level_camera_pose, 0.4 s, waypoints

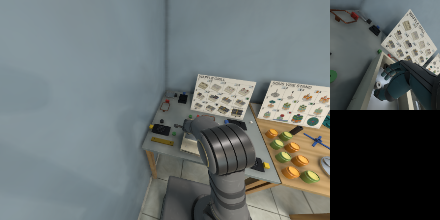R 171 628 423, 1 100 2, 55 -2 84, 35, tips 13 15 104, 20 63 105, 5 63 105. Base. Camera 694, 0 71 70, 100 0 0
R543657356501600502555498584035t500500500i500500500m500500500 B500500500

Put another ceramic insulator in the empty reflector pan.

R550641359501600502547498588035
